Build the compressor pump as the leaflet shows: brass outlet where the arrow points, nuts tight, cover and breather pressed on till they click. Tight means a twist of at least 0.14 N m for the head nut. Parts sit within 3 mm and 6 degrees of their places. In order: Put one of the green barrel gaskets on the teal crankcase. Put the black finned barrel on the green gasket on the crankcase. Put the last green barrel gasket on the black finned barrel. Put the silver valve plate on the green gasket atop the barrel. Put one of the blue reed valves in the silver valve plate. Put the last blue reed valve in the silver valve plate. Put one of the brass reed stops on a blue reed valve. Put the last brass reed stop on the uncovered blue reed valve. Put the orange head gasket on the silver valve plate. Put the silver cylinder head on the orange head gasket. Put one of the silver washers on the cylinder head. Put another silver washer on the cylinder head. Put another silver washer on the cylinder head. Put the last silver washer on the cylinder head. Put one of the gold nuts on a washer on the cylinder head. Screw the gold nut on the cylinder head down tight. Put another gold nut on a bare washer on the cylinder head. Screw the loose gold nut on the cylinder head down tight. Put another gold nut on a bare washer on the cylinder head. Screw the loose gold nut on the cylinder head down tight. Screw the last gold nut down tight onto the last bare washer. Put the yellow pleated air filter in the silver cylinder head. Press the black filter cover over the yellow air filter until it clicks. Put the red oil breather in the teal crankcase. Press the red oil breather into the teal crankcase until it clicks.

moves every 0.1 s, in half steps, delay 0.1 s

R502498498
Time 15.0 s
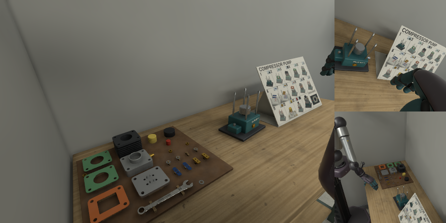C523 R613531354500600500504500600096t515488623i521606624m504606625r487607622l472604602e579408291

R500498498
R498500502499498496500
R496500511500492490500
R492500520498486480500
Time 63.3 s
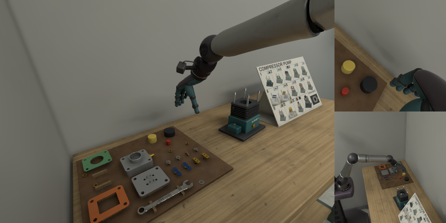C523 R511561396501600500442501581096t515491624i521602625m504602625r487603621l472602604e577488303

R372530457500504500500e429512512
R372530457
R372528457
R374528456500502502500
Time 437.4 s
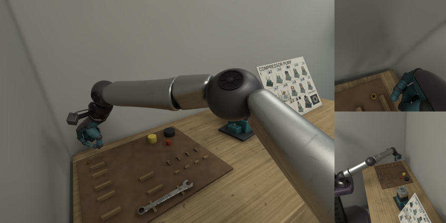C523 R421584372501600500408501540011t517528606i518566608m506543574r490540566l479539560e529527323

R477504491500494502500
hold
hold
R502498500500500500500
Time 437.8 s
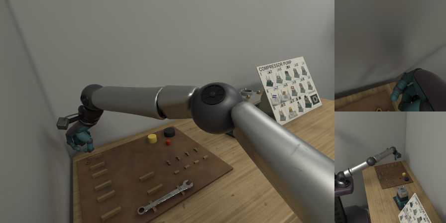C523 R416586370500600500407500536011t517528606i518566608m506543574r490540566l479539560e521532321

hold
hold
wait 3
R506496499
R506496501
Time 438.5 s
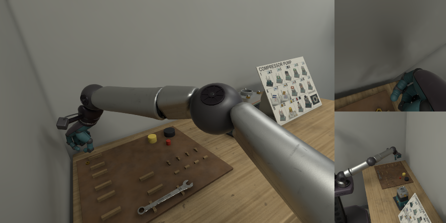C523 R416586370501600500407501536011t517528606i518566608m506543574r490540566l479539560e521532321

hold
R504498501
hold
hold
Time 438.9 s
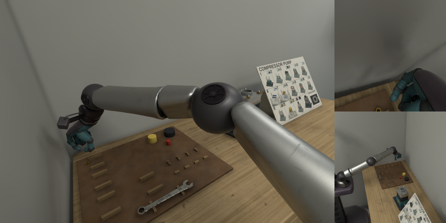C523 R416586371501600500407501536011t517528606i518566608m506543574r490540566l479539560e521532321

hold
R499514506498514502500t500501500i500499500
R493532514497528503500t500504499i500496498m500500499r500500498l500500498e487518499
R490546519495540505500t500501500i500499500m500500501r500500499l500500499
R488550519495540505500t500503499i500497499m500500499r500500499l500500499
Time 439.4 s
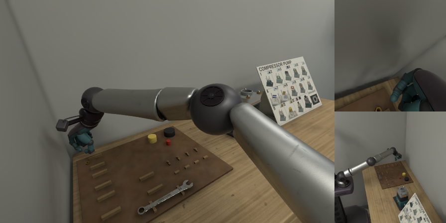C523 R415590372499600498412500547008t517531606i518564607m506543573r490540565l479539558e520534321

R491548516497532503500t500499500i500500501m500501501r500500501l500500501
R494546510498520502500t500499501
R498544502500510500500
R502540502
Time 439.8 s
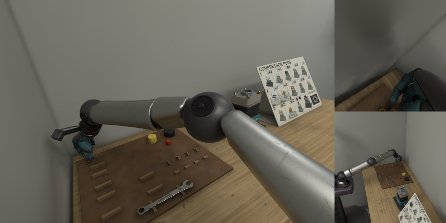C523 R413598375497600497420500560009t517530606i518564608m506544574r490540566l478539559e517537321

R504534499500502500500
R504526499
hold
hold
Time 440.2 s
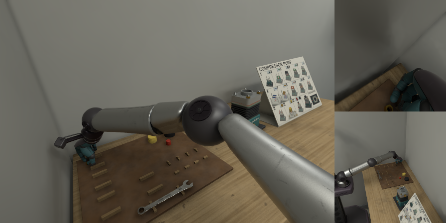C523 R414603375497600497420500561008t517530606i518564608m506544574r490540566l478539559e517538321

R502502498
hold
Rt501498500
hold
